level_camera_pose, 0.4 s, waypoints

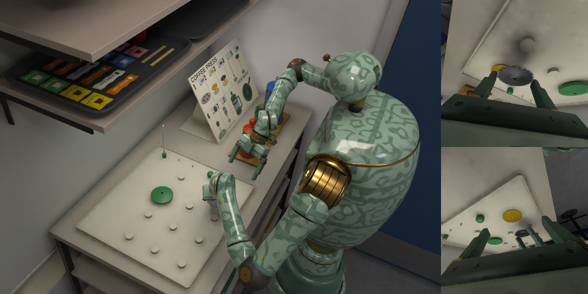R 152 1052 1070, -36 87 -34, 69 1 -72, 110. L 56 1099 960, -4 87 50, -100 0 -8, 72. Base. Camera 1165, 4 66 75, 100 -6 0
R538763517464587466569501428110 L514775490496587550400500492072 B500500500

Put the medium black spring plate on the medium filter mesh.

R538763518463587466569500428110 L520774504495587550400500491070
